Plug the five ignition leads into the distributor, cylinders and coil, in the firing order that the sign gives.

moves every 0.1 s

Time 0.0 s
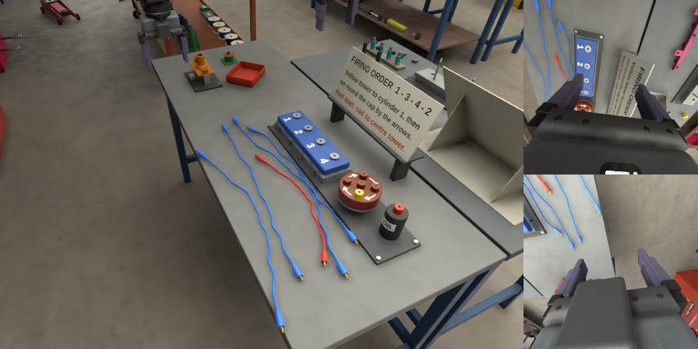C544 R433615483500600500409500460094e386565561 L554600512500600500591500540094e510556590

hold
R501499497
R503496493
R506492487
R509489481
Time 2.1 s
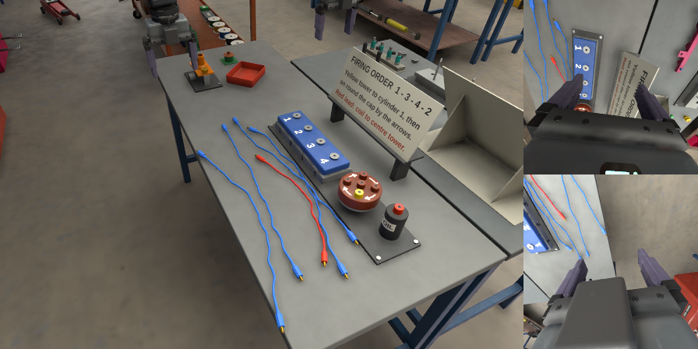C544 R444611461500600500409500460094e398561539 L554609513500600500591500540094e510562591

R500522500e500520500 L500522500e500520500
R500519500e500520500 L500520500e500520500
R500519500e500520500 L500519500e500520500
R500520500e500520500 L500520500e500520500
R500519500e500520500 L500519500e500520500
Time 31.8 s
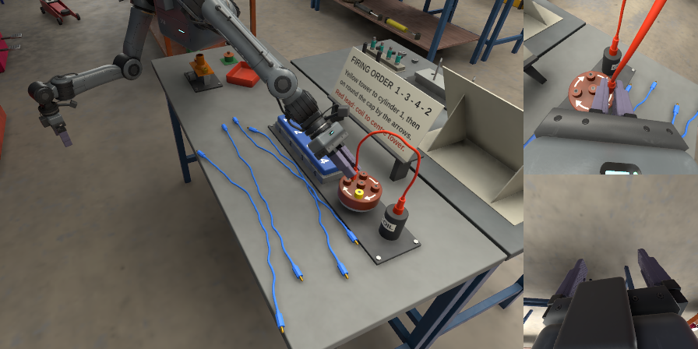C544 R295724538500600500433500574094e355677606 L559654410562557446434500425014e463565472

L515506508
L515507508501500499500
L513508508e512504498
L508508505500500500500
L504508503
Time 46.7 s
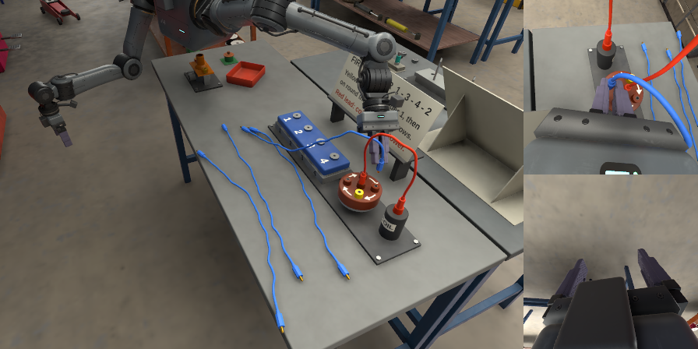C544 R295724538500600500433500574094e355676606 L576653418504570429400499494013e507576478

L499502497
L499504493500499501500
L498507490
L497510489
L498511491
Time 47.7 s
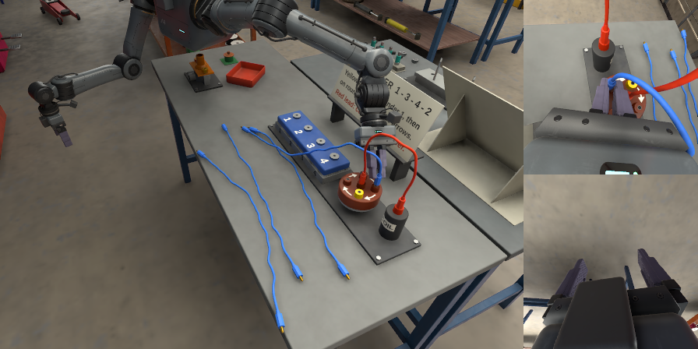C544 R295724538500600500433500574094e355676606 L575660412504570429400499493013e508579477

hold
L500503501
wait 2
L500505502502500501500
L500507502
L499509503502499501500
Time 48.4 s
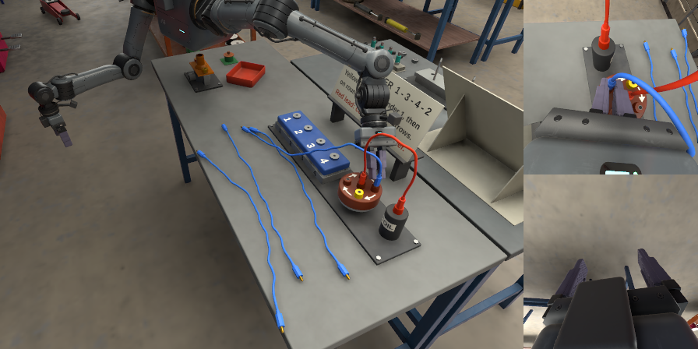C544 R295724538500600500433500574094e355676606 L575661412503570429400498493013e509580477

L499512504
L499513505
L499511505503500501500
L498511505
hold
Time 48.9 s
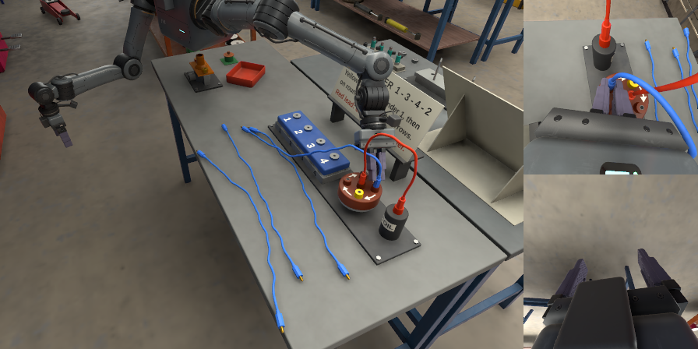C544 R295724538500600500433500574094e355676606 L575662412504570429400498493012e509580477

hold
hold
L499510505
L499506503502499501500
L500501501500499501510
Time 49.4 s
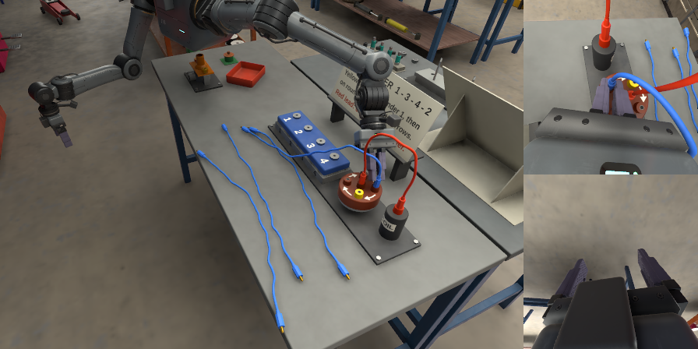C544 R295724538500600500433500574094e355676606 L575662412504570429400498493013e509580477

L500500500
L500500500501500500500
hold
hold
hold
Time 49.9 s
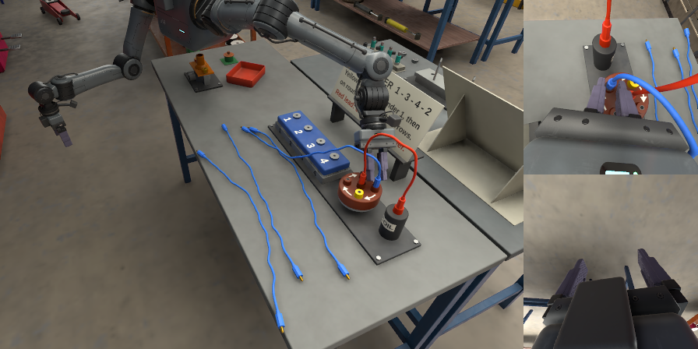C544 R295724538500600500433500574094e355676606 L575663412504571429400498492023e509580477

hold
hold
L500499500
L500497503
L500493506
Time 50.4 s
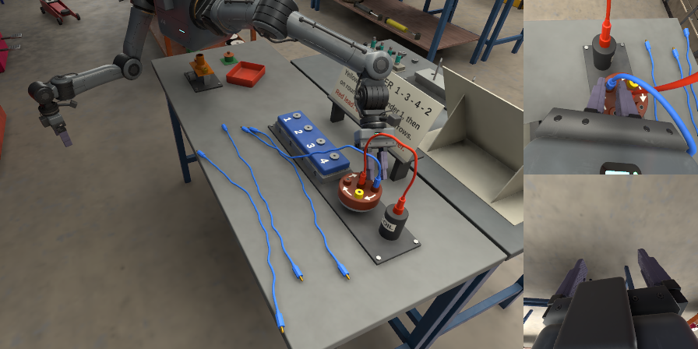C544 R295724538500600500433500574094e355676606 L575662412504571429400498492023e509580477

L499487511
L497482515500500500509
L491477520
L484473523500501500500e483477501
L477473525500502499500e480469505
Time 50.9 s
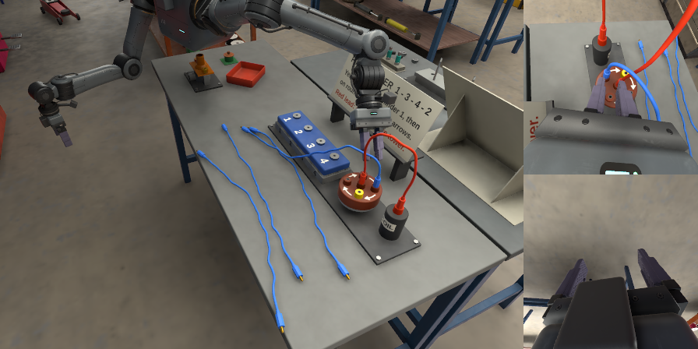C544 R295724538500600500433500574094e355676606 L571651422504571429400498493023e502571477

L471474524500502498500e476463509
L466478516501505494500e471465508
L462485506502509490500e465476502
L459492492502514486500
L458497481502518481500
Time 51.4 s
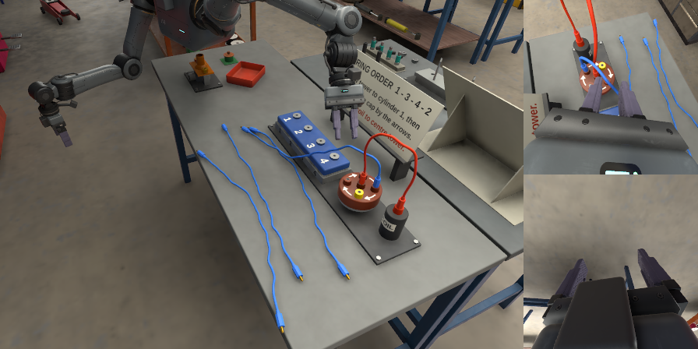C544 R295724538500600500433500574094e355676606 L552640428505571429401514507032e484557479

L459501473503520478500
L462504470503520477500
L469506469503521476500
L479507469504523475500
L491509469505524473500
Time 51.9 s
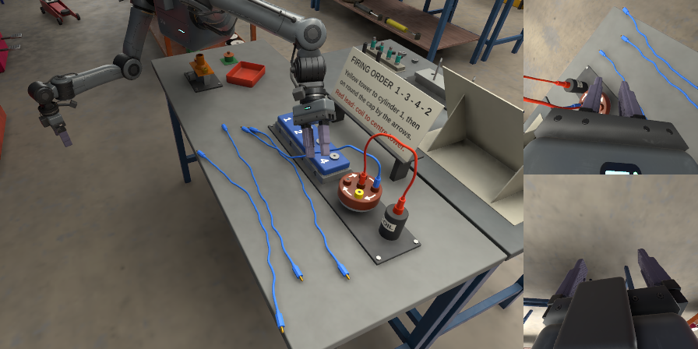C544 R295724538500600500433500574094e355676606 L534643411509571431428553545032e462563473

L501511469505525473500
L507512468505525473500
L510512469505525472500
L511512469505525472500
L511513469505525472500
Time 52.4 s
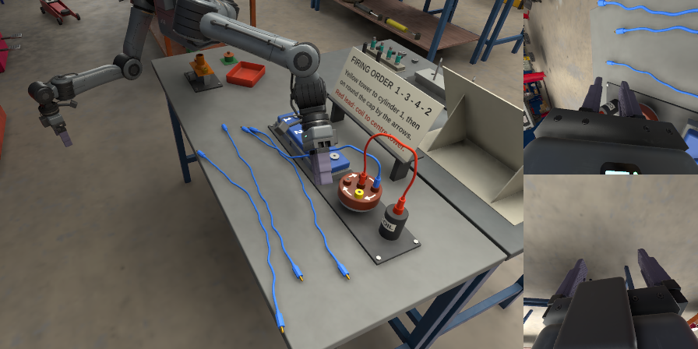C544 R295724538500600500433500574094e355676606 L537649393514572432493569572032e460580466

L511515469506526472500
L511517469507526472500
L512519469507525473500
L512520468507525473500
L511521469508525473500
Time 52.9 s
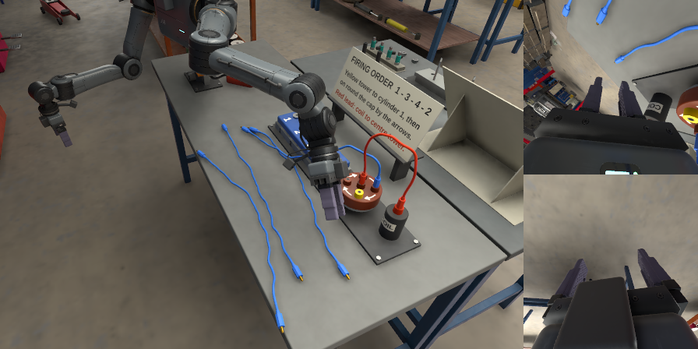C544 R295724538500600500433500574094e355676606 L543660376519572433561544565032e467599462

L511521470508525473500
L511518472507522475500
L509515477505519479500
L506510483503514486500
L504506489502508491500
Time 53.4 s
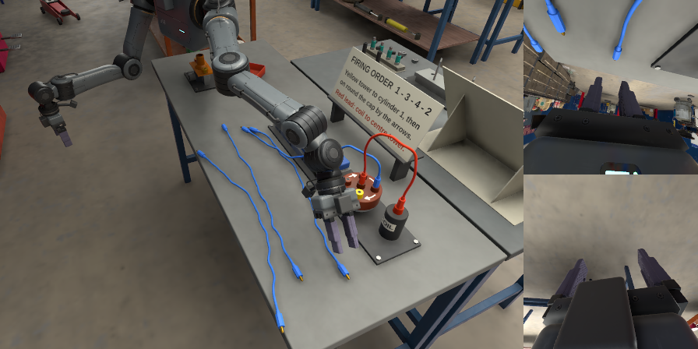C544 R295724538500600500433500574094e355676606 L547669362523571434593505537032e481613464

L503502495501503495500
hold
hold
hold
hold
hold
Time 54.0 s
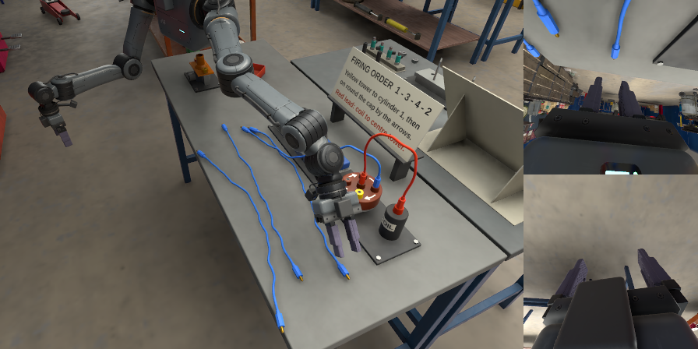C544 R295724538500600500433500574094e355676606 L548670361524571434594500535032e483614464

L500504500500500500496
L500510500500499500500
L500516500500498500500
L499521501499497500500
L499524501499497499500
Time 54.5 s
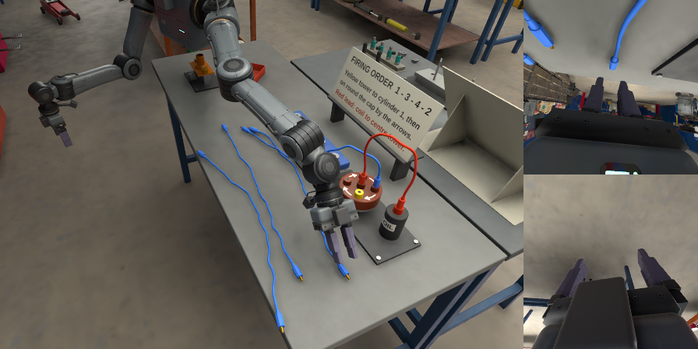C544 R295724538500600500433500574094e355676606 L548678361527570434593500538028e482617465

L499524501500497500500
L500519500
L501513500
L500508500
L499505500
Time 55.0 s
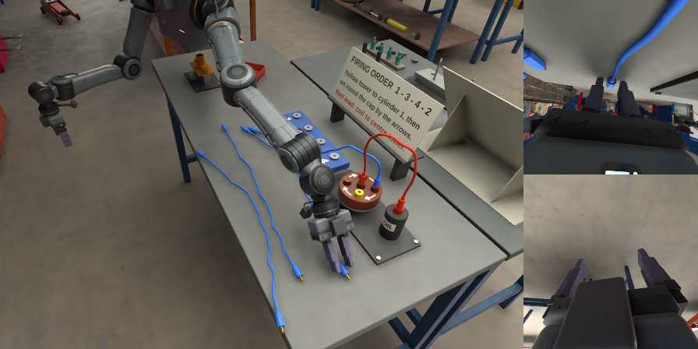C544 R295724538500600500433500574094e355676606 L548686361528570435592500540028e484622466

hold
L500501500
L500500500500500500472
hold
hold
hold
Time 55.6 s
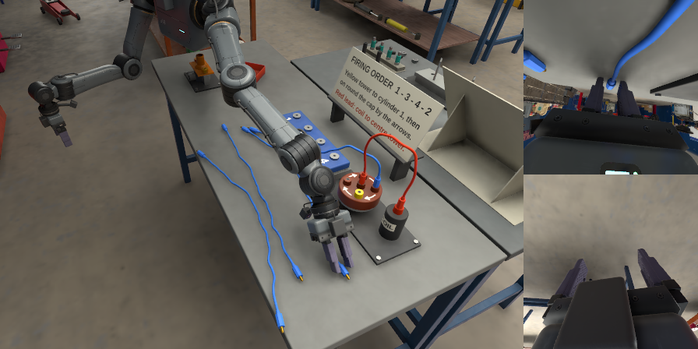C544 R295724538500600500433500574094e355676606 L548686361528570435592500540021e484623466

hold
hold
hold
hold
L500495500
L500489500
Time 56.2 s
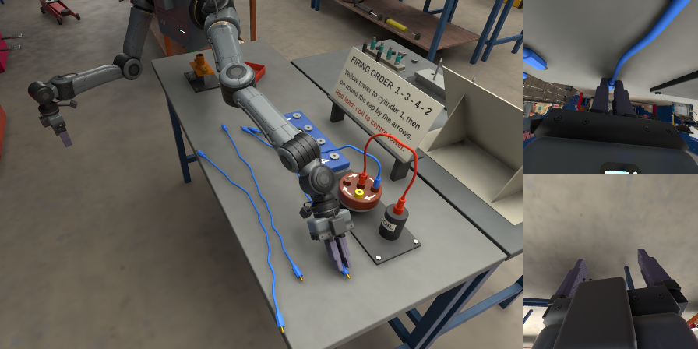C544 R295724538500600500433500574094e355676606 L548685361528570435592500540014e484622466

L500482500499499500500e493488495
L500476501499497502500e489486496
L500474505497492506500e484484495
L499475510495487509500
L498480515492481514500
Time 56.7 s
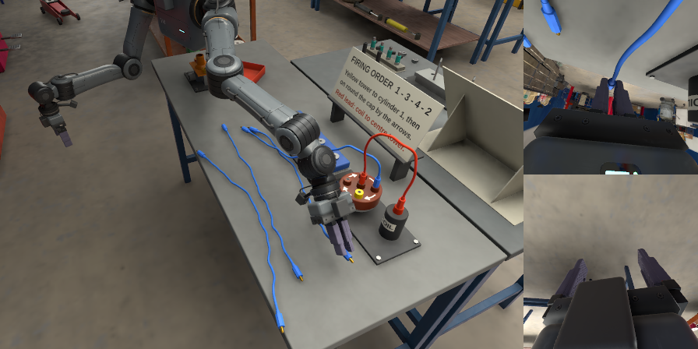C544 R295724538500600500433500574094e355676606 L547672364530569434584513553014e475614463

L497485518490476518500
L497489520488473521500
L497490521488471522500e479470499
L497490522488471522500
L497490522488471522500
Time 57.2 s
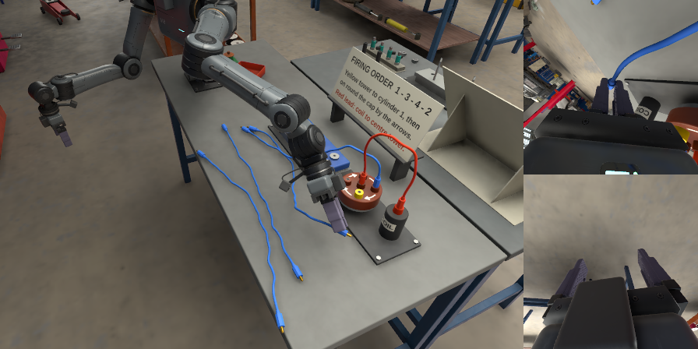C544 R295724538500600500433500574094e355676606 L546665376537568437532554577014e462600462

L497490522488471521500
L497490522488471521500
L497491522488472522500
L498491522487471522500e499466508
L500491523486471521500e500466510
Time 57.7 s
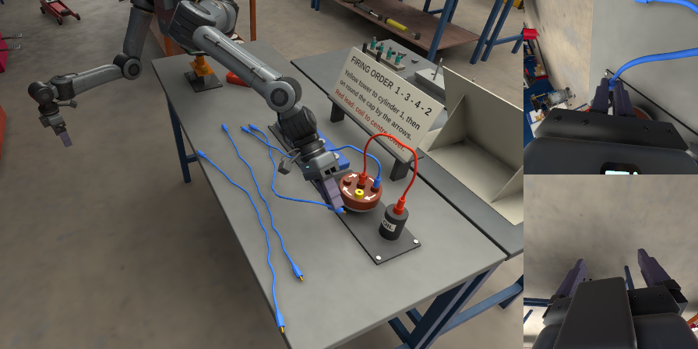C544 R295724538500600500433500574094e355676606 L544660389542570442463571560014e457582466

L501492524485471520500e501469510
L502494525484471519500e502472510
L503494526484471518500e503473511
L504494527484471518500
L505495526483471518500
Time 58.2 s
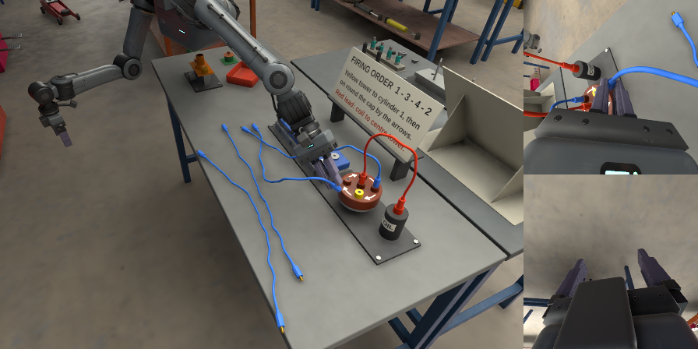C544 R295724538500600500433500574094e355677606 L546656403548569446419559504014e459566472

L505495526483471518500
L505495527483471518500
L505495527483471518500e514476515
L506495526484472518500
L510496523485475516500
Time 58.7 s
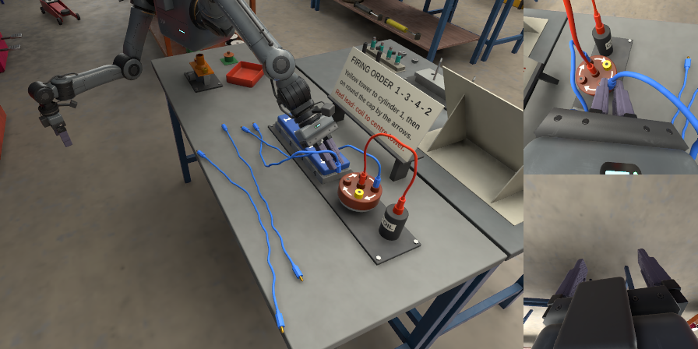C544 R295724538500600500433500574094e355677606 L549654418552570451420521444014e466553479

L514497519487478513500
L518499514491484510500
L519500509494489506500
L516500505496493503500
L510499502498497502500
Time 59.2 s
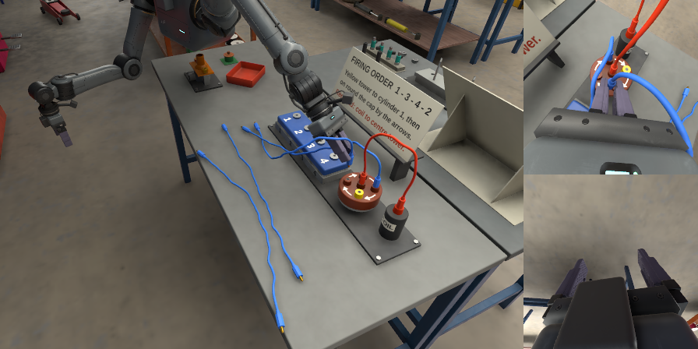C544 R295724538500600500433500574094e355677606 L558653424554570454434501425014e474550482

L505499501
L502500500
hold
hold
L503501500e505499501
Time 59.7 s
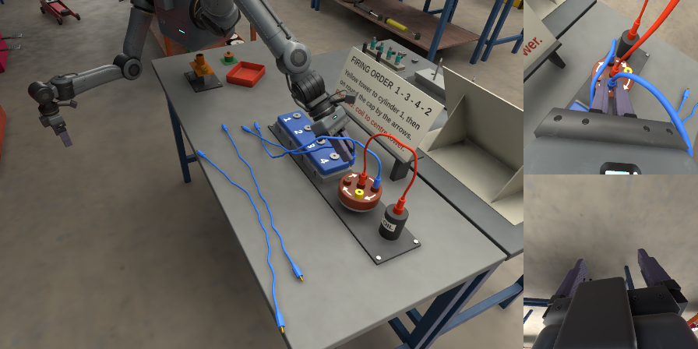C544 R295724538500600500433500574094e355677606 L559653424554571454434501425014e475550482

L507503500
L513505500
L517506500
L517508499499500500500
L515509499
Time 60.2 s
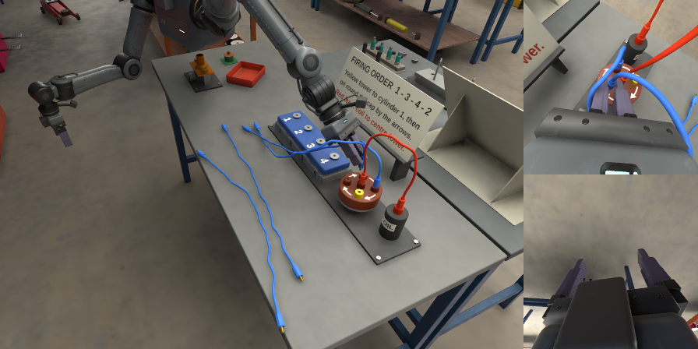C544 R295724538500600500433500574094e355677606 L567657423554570453434500425014e481553481

L510509500
L505508500
L501508500
L500507501
L500505501500500501500
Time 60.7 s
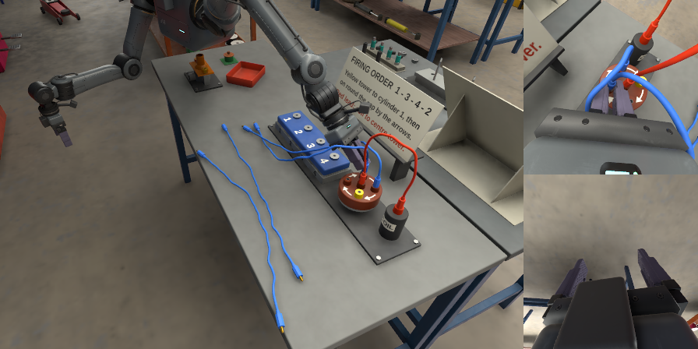C544 R295724538500600500433500574094e355677606 L569661423554570453434500425014e484556479

L499504501
hold
L499503501
hold
hold
L499504501501500501500
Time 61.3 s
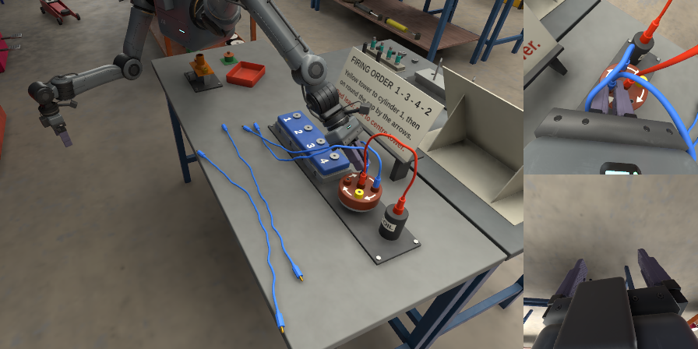C544 R295724538500600500433500574094e355677606 L569661424553570453434500425014e485557479

L498507502
L498510503502499502500
L497513504
L497514505502500502500
L496512505
